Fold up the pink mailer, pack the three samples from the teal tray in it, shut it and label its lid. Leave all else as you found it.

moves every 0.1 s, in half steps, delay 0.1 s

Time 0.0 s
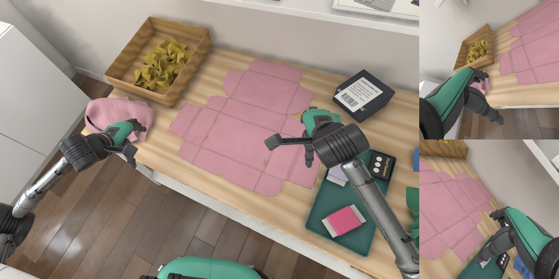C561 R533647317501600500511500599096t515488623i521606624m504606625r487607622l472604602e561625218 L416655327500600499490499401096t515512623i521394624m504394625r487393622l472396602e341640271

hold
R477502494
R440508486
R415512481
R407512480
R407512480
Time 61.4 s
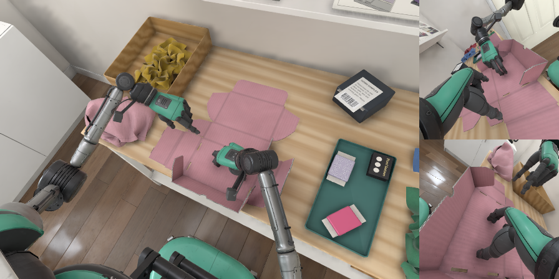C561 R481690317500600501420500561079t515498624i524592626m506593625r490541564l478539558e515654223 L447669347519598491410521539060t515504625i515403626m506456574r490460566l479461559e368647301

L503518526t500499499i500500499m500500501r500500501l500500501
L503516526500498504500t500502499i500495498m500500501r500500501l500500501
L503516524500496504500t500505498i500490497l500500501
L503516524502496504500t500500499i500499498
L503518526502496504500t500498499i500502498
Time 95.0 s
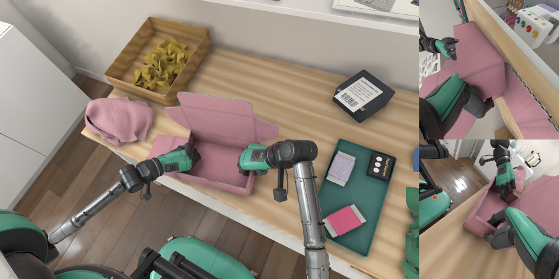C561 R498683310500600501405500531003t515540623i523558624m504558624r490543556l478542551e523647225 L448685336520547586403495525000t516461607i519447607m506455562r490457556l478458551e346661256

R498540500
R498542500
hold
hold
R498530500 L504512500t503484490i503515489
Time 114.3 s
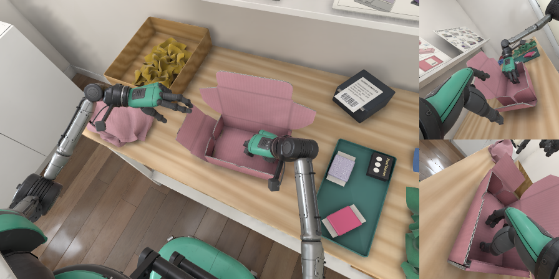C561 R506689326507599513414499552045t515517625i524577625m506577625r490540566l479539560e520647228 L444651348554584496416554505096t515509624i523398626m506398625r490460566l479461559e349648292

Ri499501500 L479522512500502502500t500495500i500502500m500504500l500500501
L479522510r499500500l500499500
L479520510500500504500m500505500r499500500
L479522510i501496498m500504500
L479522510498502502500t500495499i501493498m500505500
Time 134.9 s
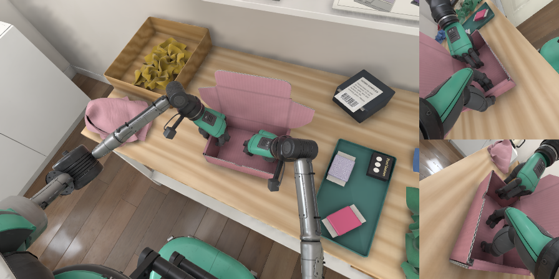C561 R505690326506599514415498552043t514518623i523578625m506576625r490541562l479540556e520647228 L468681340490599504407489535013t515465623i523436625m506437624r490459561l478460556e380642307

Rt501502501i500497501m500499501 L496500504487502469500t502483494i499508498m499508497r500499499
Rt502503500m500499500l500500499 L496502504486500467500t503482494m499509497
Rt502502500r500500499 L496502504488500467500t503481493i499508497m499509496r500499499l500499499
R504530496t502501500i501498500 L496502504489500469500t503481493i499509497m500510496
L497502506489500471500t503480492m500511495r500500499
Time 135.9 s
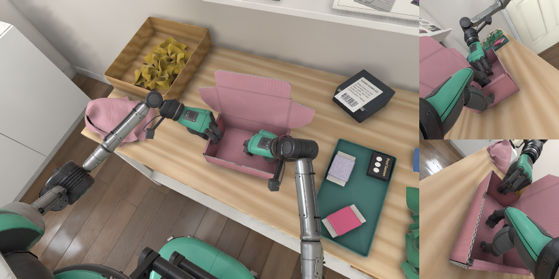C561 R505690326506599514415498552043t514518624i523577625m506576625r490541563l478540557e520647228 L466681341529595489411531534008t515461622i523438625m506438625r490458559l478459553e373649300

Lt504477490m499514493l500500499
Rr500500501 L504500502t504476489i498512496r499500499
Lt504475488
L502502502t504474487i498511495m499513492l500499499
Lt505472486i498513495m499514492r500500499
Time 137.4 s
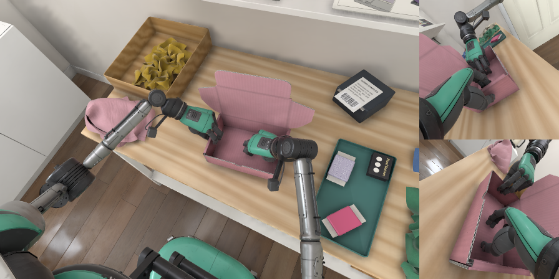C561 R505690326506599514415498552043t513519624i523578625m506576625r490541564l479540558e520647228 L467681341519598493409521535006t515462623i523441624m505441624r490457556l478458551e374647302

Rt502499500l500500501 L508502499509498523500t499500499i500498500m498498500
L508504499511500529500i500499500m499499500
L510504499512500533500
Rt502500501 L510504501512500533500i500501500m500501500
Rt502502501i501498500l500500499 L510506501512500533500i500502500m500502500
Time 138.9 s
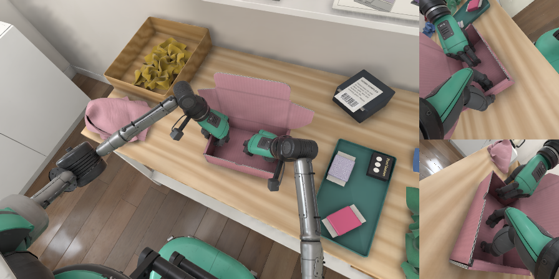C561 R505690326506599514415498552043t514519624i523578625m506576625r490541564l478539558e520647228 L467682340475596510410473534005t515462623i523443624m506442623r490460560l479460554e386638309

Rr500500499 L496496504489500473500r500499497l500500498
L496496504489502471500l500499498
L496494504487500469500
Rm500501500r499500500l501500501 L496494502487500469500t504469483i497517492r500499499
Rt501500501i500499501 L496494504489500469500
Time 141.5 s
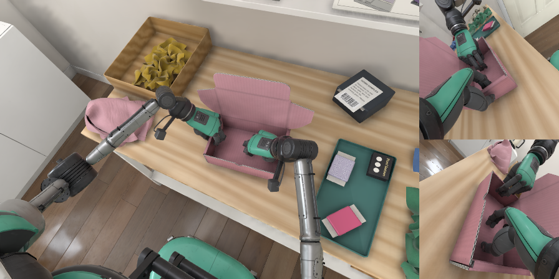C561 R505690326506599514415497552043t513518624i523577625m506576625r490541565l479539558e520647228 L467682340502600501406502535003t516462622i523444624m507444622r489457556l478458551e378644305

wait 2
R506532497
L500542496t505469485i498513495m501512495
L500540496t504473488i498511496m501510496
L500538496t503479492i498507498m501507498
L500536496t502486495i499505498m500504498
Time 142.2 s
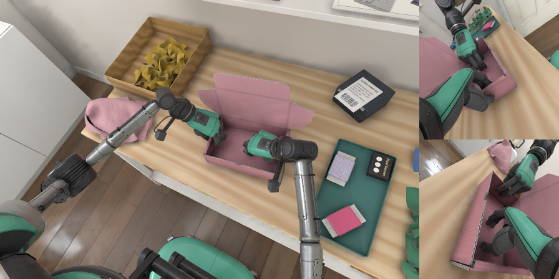C561 R505690326506599514415497552043t512518624i522577625m506576625r490541565l479539558e520647228 L467683340502600501406502535003t515462622i523444624m505444622r489457556l478458551e378644305

L500532496t501495498i500502499m500502499
L500526498t501500500i501500500m499500500
L500522498t501500500i500499500m500499500
L498514498i500499500
R504530498 L498492498496496500500t500500499i500498500m500498500
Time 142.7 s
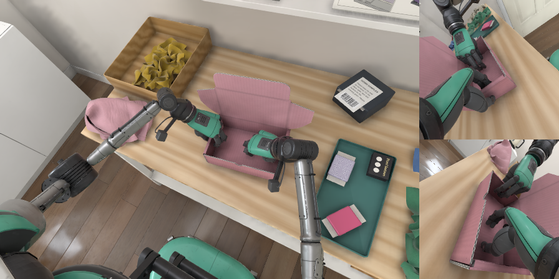C561 R505690326505599514415497552043t513519624i523577625m506576625r490541565l479539558e520648228 L467684339501600501406501535008t515466623i523443624m505443622r489457555l478458551e377644305

L496468496496494496500t501501499i500497500m500497500
L496448496497492492500t501509500i501490501m500489501r500501502l501501503
L496444496497492492500t500507501i500494501m500493502r501503503
L498444496495492494500t500510501i500490501m501489502r500501505l501503504
L498446498495490494500t500507501i500493500r500501503l500501505
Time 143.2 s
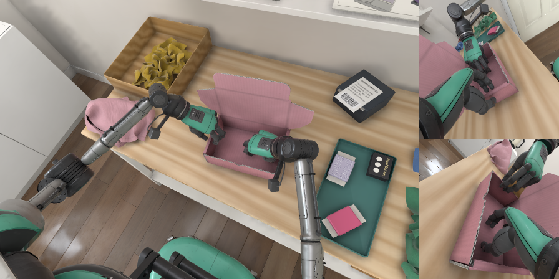C561 R505690326505599514415497552043t513518624i523577625m506576625r490541565l479539558e520647228 L466672338507600499405506530023t515473623i524435625m505434624r490459558l478459553e373644305

L498448496497480490500t500505501i500494501m501495501r500501507l500501503
L497452494499470488500r500501505e463502492
L497452494501464488500r500500505l501500502
L497452492501462488500r500500502
L499452492501462488500
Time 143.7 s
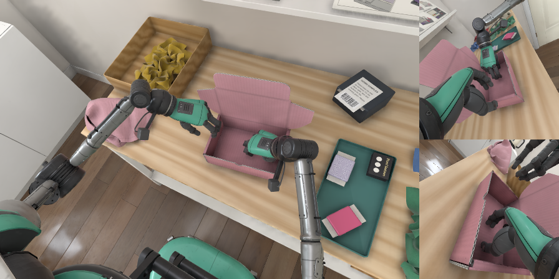C561 R505690326505599514415497552043t513518624i523577625m506576625r490541565l479539558e520647228 L465658336516599501401516507036t515479624i524428626m506428625r490460565l479461558e365644303

L499452492501462488500l500500501
L499450492499462488500l500500501
L499452494499462488500
L502454496501462488500
L508454499501462488500
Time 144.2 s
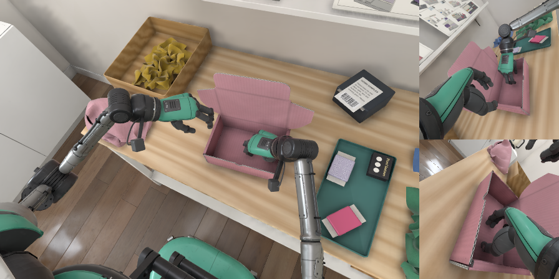C561 R505690326505599514415497552043t513518624i523577625m506576625r490541565l479539558e520647228 L465645334525596509407527473036t515479624i524428626m506428625r490460566l479461559e361646300

L516454502503462490500
L525452505505462491500
L531452509505462493500
L538454512506462495500
L540456516508460495500
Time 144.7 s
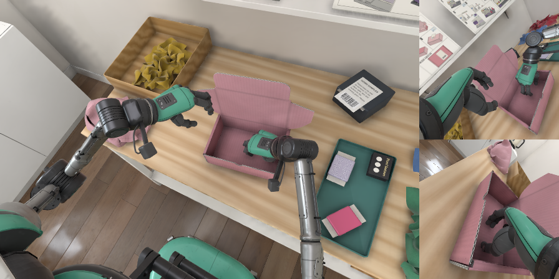C561 R505690326505599514415497552043t513518624i523577625m506576625r490541565l479539558e520647228 L470632335528593521424536445036t515479624i524428626m506428625r490460566l479461559e372646303

L540456516508460495500
L540456516507462493500
L540456516505462493500
L540456516506462495500
L540460518506462495500e570456517
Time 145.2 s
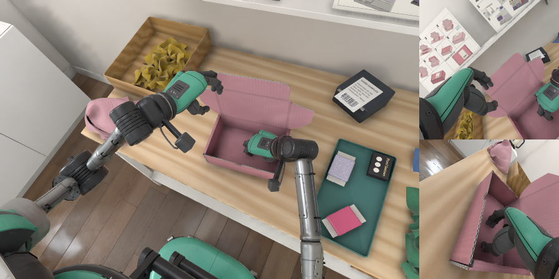C561 R505690326505599514415497552043t513518624i523577625m506576625r490541565l479539558e520647228 L479619338523590536450543425036t515479624i524428626m506428625r490460566l479461559e393641306

L539476528506466495500e549452521
L537496540506474497500e534464514
L532526551504486498500
L526550555
L519560548500500500500
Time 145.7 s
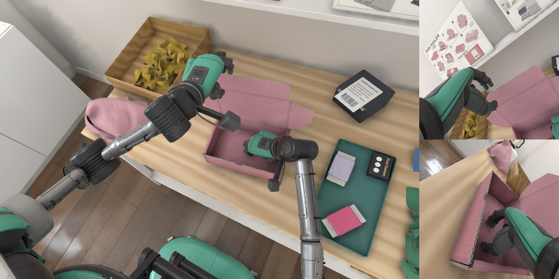C561 R505690326505599514415497552043t513518624i523577625m506576625r490541565l479539558e520647228 L487618347517588544469547417036t515479624i524428626m506428625r490460566l479461559e400635308

L514554535
L508534519
hold
L502504504
hold
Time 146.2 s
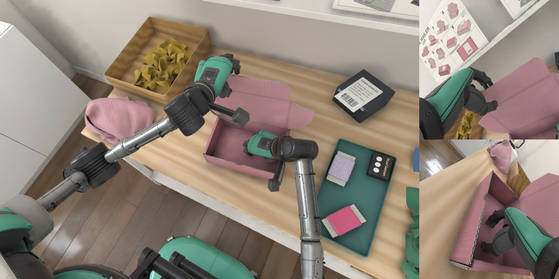C561 R505690326505599514415497552043t513518624i523577625m506576625r490541565l479539558e520647228 L489626353517588544469547418036t515479624i524428626m506428625r490460566l479461559e399637307

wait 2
Lt500498500i500502500m500501500
L503504506500500500500t501491499i500506499m500504499r500500499l500500499
Lt500495500i500505500m500505500r500499500l501500500
L503504506502500500500t500491498i499506499m500505499r500500499l500500499
Lt499501500i500501500m500501500r500500501l500500501
L504502504t500498500i500505500m500504500
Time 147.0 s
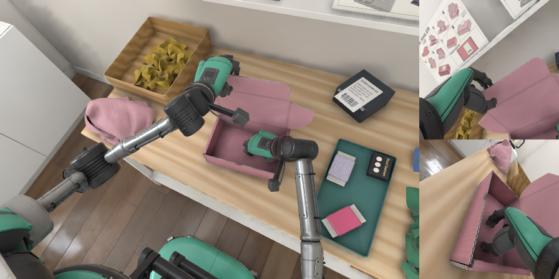C561 R505690326505599514415497552043t513518624i523577625m506576625r490541565l479539558e520647228 L489626353517588545469548418022t515471623i523435625m506433625r490460566l479461559e398637307

L504502504500500500500
Lt500498501i500505500m500504501
L503504506502500500500t500497501i500504500m500504501
Lt500497500i500505500m500505500
L503504506t500495500m500506500
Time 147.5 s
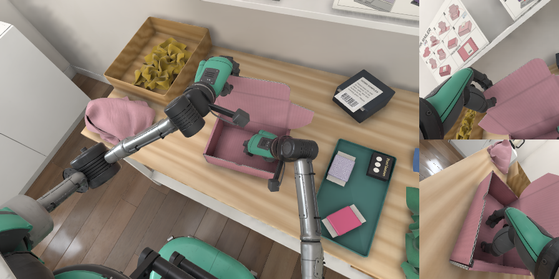C561 R505690326505599514415497552043t513518624i523577625m506576625r490541565l479539558e520647228 L490626353517587546469549419015t515469625i524440626m506438626r490460567l478461560e398637307

L505504506500500500500t500495500i500503500
Lt500496500i500506500m500505500
L502502504t500495500i500506500m500506500
L502502504500500500500t500495500i500506500m500506500
Lt500492497i499505498m500503498r500500499
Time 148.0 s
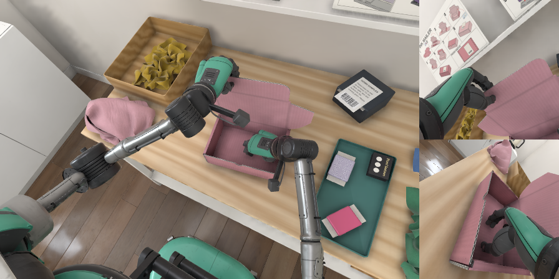C561 R505690326505599514415497552043t513518624i523577625m506576625r490541565l479539558e520647228 L490626354518587547469550419003t515464625i524446626m506446626r490460567l478461560e398637307

L502504504t502477490i497513494m499508494r500500497l501500498
Lt505464480i495519490m499514490
L500504500508500497500t505462479i495518491m498516490r500500497l501500497
L497506492521500492500i495518491m499516490r500500497l501500497
L495508487531500489500i497519491m500517490r500500497
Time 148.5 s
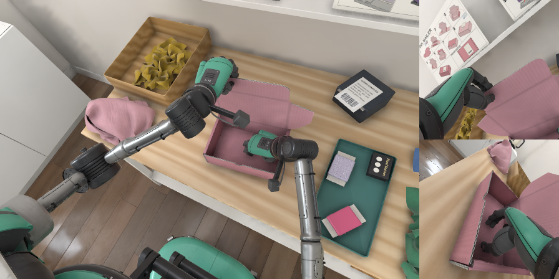C561 R505690326505599514415497552043t513518624i523577625m506576625r490541565l479539558e520647228 L490627353519585549470553421000t514461623i522448625m505448624r490460563l479461557e396639307

L494510485535500486500r500500497l500500498e461522492
L494514483535500488500r500500497l500500498e461520492
L494518479533500488500e463520490
L493522477531500489500r500499497l500499498
L493524477529500489500
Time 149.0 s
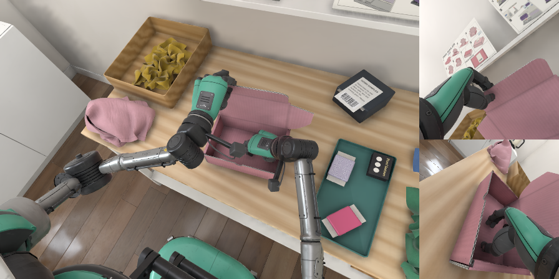C561 R505690326505599514415497552043t513518624i523577625m506576625r490541565l479539558e520647228 L487628348527564572478577440000t516460623i524448625m507448625r490460559l479461554e387644304

L494530481529500491500
L496536486531500489500r499499499l500499498
L497540490533500488500
L499544494533500490500
L500548498531500491500t505467481i494520490r500499499l500499499
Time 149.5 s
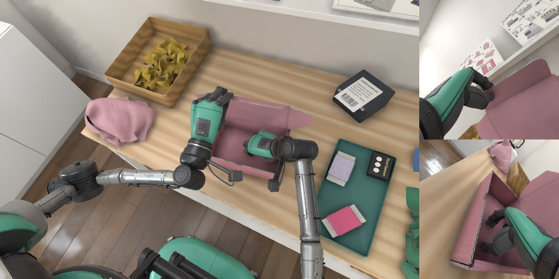C561 R505690326505599514415497552043t513518624i523577625m506576625r490541565l479539558e520647228 L485632342533538586487592464000t516459623i524448625m507447625r490459557l478459551e381649300

L502550502527500491500e498506496
L503550506525500491500
L503548508523500491500
L503540506t502482493i497510496m499509496
L502526504494500503500t500499500i500499500m500500501
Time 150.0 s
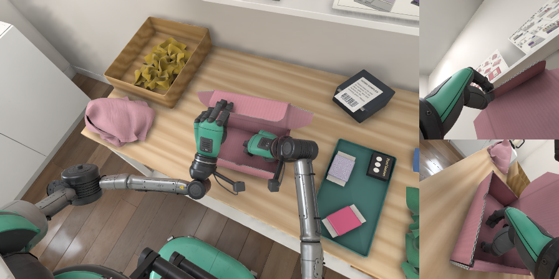C561 R505690326505599514415497552043t513518624i523577625m506576625r490541565l479539558e520648228 L485640341536512593496599488000t516460623i524448625m507448624r490458556l478458551e382650299

L502518504481498508500t500500499m500499500
L502512504475498511500t500500499i501498500m500498500
L502510504475500511500t500498499i500502499m500501499
L502510504475500511500t500499499i500501499m500501499
L502510504473500511500t500506500i499493499m500495499r500501502l500501501
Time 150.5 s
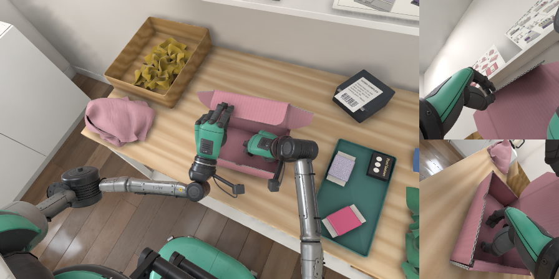C561 R505690326505599514415497552043t513518624i523577625m506576625r490541565l479539558e520648228 L485642340534528590490596474004t515463624i525444626m507444625r490458556l478458551e380651298

L502512504473500511500t500509500i499489499m500492499r500501504l500501503
L502510504475500511500i499493499m499494500l500501504
L502510504475500511500t500506501i499492499m499493500r500501506l501502506e502496502
L502508502475500509500t500505501i499493499m498494500e504496504
L502510504475500509500r500501504l500500503
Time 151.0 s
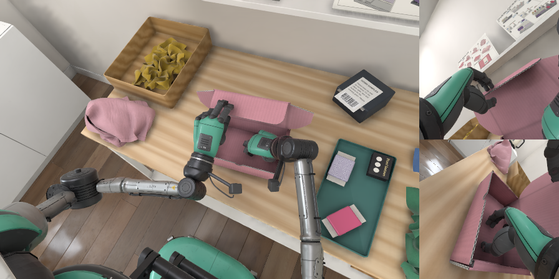C561 R505690326505599514415497552043t513518624i523577625m506576625r490541565l479539558e520647228 L484644339531549581483587454026t515472624i523432625m507431625r490460562l478460556e380651298

L502510504479500508500t500504500i499494499m498496499r500500502l500500502
L502514504485498508500i500497500m499499499r500500502
L500518504489498505500t500505500i500496500m499498499
L501520506490500503500i501500501l501500501
L501520506490500503500t500505500i501498501m500499500
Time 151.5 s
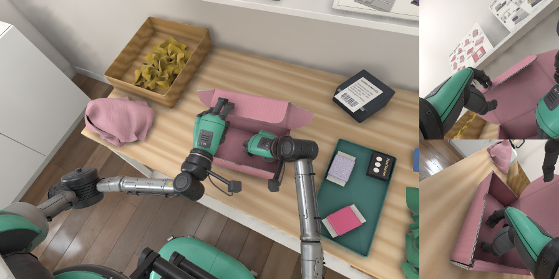C561 R505690326505599514415497552043t513518624i523577625m506576625r490541565l479539558e520648228 L484646338528561574479579443041t515478624i523423624m505421625r490460566l478461559e381652297

L502520504490500503500m500501500
L502520504490498505500t500505500i500497501m501499500
L503520506490500505500m501501500
L505522510490500505500t500505500i500496500m501499500
L508524517488500503500m501500500
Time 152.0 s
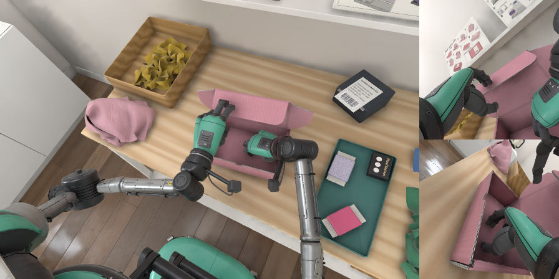C561 R505690326505599514415497552043t513518624i523577625m506576625r490541565l479539558e520648228 L484649338527566570476575438051t515484624i524419626m506417625r490460566l479461559e381652297

L511524525490500503500t500503500i500498500
L511524531492500503500t500502500
L511520527m500503501
Li500502500m500503501
Li500504500m500503501
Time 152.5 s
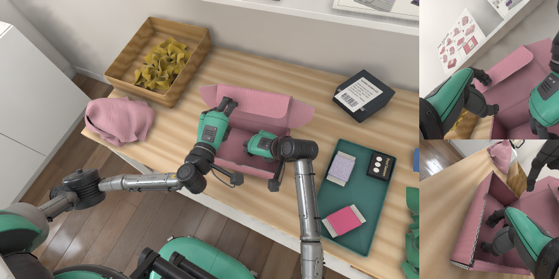C561 R505690326505599514415497552043t513518624i523577625m506576625r490541565l479539558e520648228 L486653342526570567475572435057t515488624i524415626m507416625r490460566l479461559e382652297

hold
hold
L495490487m499503500e498496502
L488472467e496498502
L488454463494500503500e502496504
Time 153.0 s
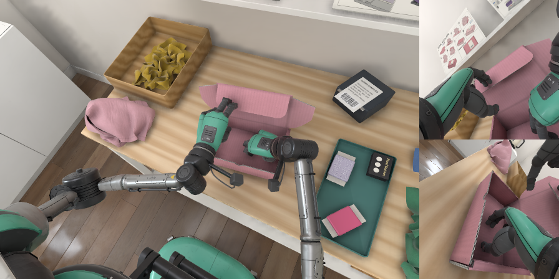C561 R505690326505599514415497552043t513518624i523577625m506576625r490541565l479539558e520647228 L484650339526570567475571434054t515488624i524418626m506419626r490460566l479461559e382651297

L489448471492500505500
L487444475490500505500
L481448470487498505500
L463458452481498506500m500499500
L447472441479500508500e496504496
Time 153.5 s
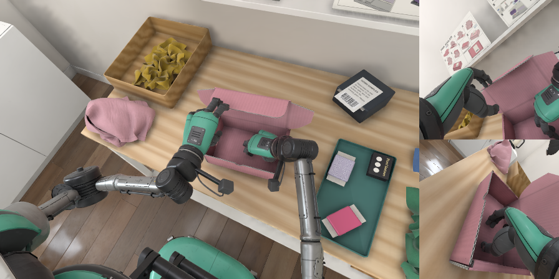C561 R505690326505599514415497552043t513518624i523577625m506576625r490541565l479539558e520647228 L478637329522577559473563427054t515488624i524418626m506420626r490460566l479461559e384651297

L461488460485500506500
L487498487
hold
hold
L502502504
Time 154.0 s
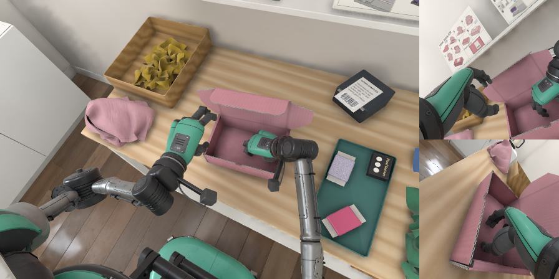C561 R505690326505599514415497552043t513518624i523577625m506576625r490541565l479539558e520647228 L473635323521582554472558423055t515488624i524418626m506419626r490460566l479461559e383652297

R504526496 L497504506498502502500
R503498490m500501501r500500501 L466510522487504507500
R500464484t502497501i501502500m500502501l500500501 L436516539475508511500
R500424480503506506500t501496501i501502500m500503501 L419518547469512513500
R503402472507512511500t501497500m500502500r500500501 L420516545469512511500m501501500e420484505
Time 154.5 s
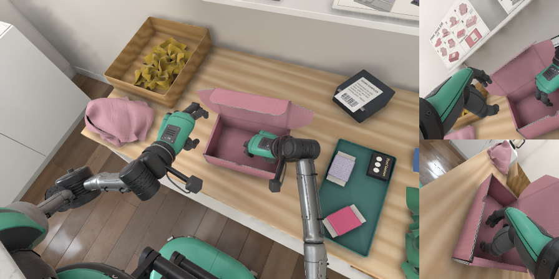C561 R505682324504599513415496553047t515516625i524578626m506578626r490541565l478539559e523647225 L462638329517590540464544418055t515488624i524418626m506419626r490460566l479461559e372651298

R512406462508518515500t500497500i500502500m500503500 L440514541469508507500t500495500i500502500m500503500
R527416457506522515500 L464514540466506502500t500498500m500502500
R553438452498528514500t500497500i500503500m500503500 L482516542464506498500t500496500i500502500m500502500
R573462446489532511500i500502500 L487514544463504496500t501490499i499506499m500505499r500499498l500500498
R582476441485536510500t500497500i500504500m500503500 L488514541465504496500t500499500i500501500m500501500r500500501l500501500
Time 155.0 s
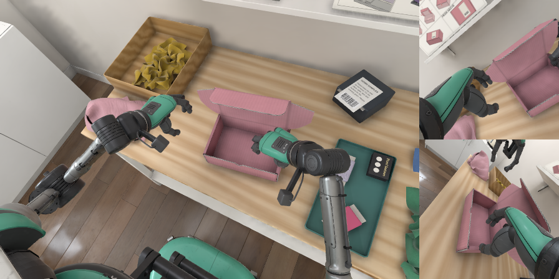C561 R515663312496599515430487570055t515512625i524582626m506582626r490541566l478539559e530645212 L452642339518598510458517411046t515483624i524421626m506422625r490460565l479461559e365649298

R582482437485534508500i500502500 L490514541465504496500t500494499i500504499m500504499r500500499
R572494426487528505500t500496500i500504500m500504500 L491514543465504496500t500502500i500501500m500501500r500500501l500500501
R561508417490524501500t500497500i500502500m500502500 L491516545465504496500t500500501i500503500m500502500
R554518408492520499500t500496500i500504500m500504500 L491516543465504496500t500499500i500501500m500501500
R550522404494518497500 L492514539467502496500t500492499i500503500m500504499r500500498l500500499
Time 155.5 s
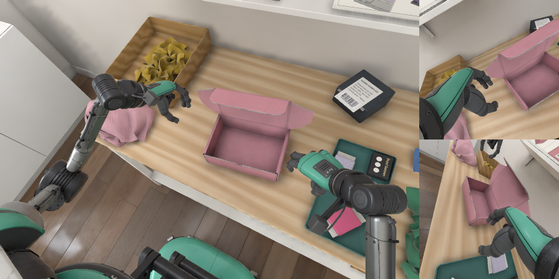C561 R533663292496600507451492587063t515508625i524586626m506586626r490541566l478539559e534641192 L450646349521595478454490412041t515481625i524425625m506425625r490460566l479461559e369647302

R548522402494518497500t500496500i500504500m500504500e491482400 L495508525479502496500t499500500i500501500m500501500r500500501l501500500
R546522402494518499500e480486408 Lt500502500r500500501
R547524400494518499500t500497500i500503500m500503500e471492415 Lm500498501l500500501
R548524402494516497500t500497500i500503500m500503500e464498423 L500500500
R548524402492518497500t500497500i500503500m500503500
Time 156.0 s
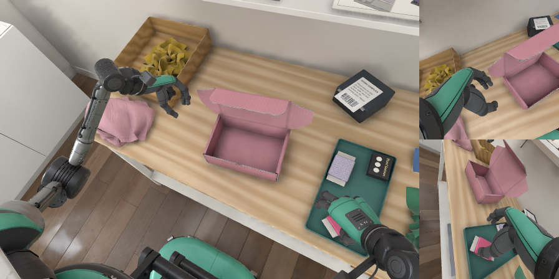C561 R545668267499600503465497594072t515503625i524591626m506591626r490541566l478539559e528639168 L449647351523592469453483413039t515480624i523426625m506426625r490460566l479461560e371646303

R546522408492516497500
R530516440494510499500
R512506477
hold
hold
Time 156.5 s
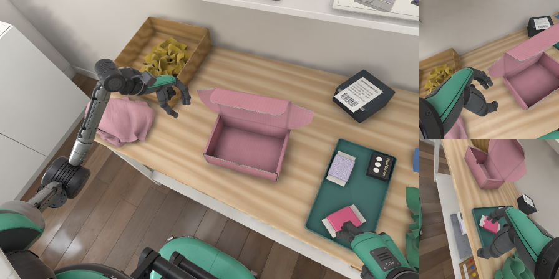C561 R552671254500600500472500596076t515501625i524593626m507592626r490541566l478539559e522640160 L449647352523592469453483413039t515480624i523426625m506426625r490460566l478461560e371646303

R500502500500500500500
hold
L498498498
L498498496
L498498496
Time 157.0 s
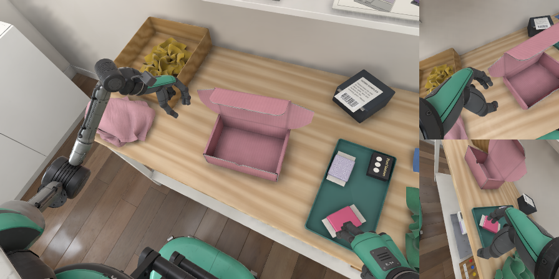C561 R552671254500600500472500596076t515501625i524593626m507592626r490541566l478539559e522640160 L449647351523592469453483413039t515480624i523426625m506426625r490460566l478461560e370646303

hold
L500498498
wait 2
B504497509
B510491525
B517485540
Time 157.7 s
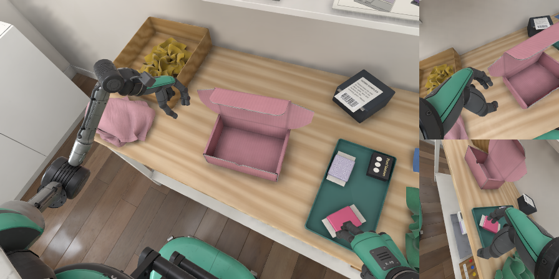C561 R552671256501600500471500596076t515501625i524593626m507592626r490541566l478539559e526640164 L447646351524592470455483412039t515480624i523426625m506426625r490460566l478461560e370646302

B519483544
B517486537
B509493520
hold
hold
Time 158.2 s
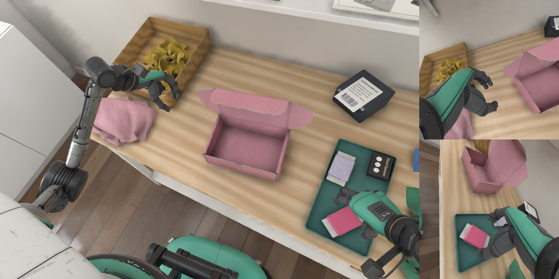C561 R556672275500600499460501592076t515501625i524593626m507592626r490541566l478539559e538640178 L442647358526592472465482408039t515480624i523426625m506426625r490460566l478461560e369646300

hold
hold
hold
hold
hold
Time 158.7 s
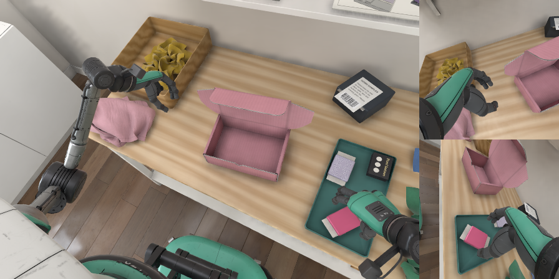C561 R555671275500600500460500592076t515501625i524593626m507592626r490541566l478539559e538640178 L441647358526592472465483408039t515480624i523426625m506426625r490460566l478461560e369646300

R502526500
R506556501
R506568501
R504560502
R502550502
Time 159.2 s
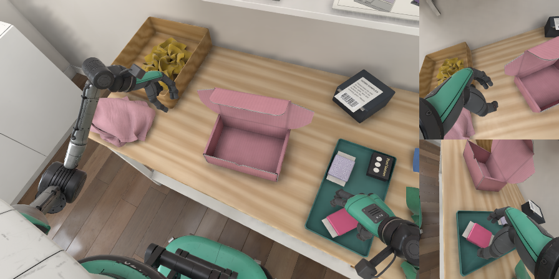C561 R556682275500600500460500592076t515501625i524593626m507592626r490541566l478539559e536642178 L441647358527592473465483408039t515480624i523426625m506426625r490460566l478461560e369646299

R500540500
R500524500
R500510500
hold
Rt500501500i500498500m500498500
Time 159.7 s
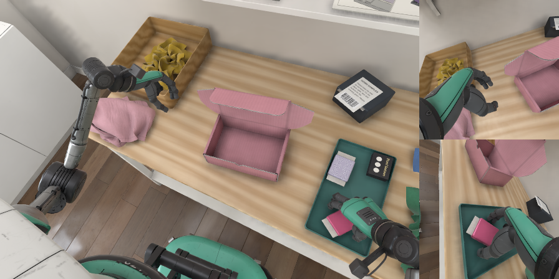C561 R556689275500600500460500592076t515501625i524593626m507593626r490541566l478539559e535643178 L441647357527592473465483408039t515480624i523426625m506426625r490460566l478461560e369646299

Rt500507500i500493500m500492500
Rt500511500i500489500m500488500
Rt500510500i500489500m500488500
Rt500510500i500489500m500488500
Rt500509500i500495500m500495500
Rt500498500i500499500m500499500
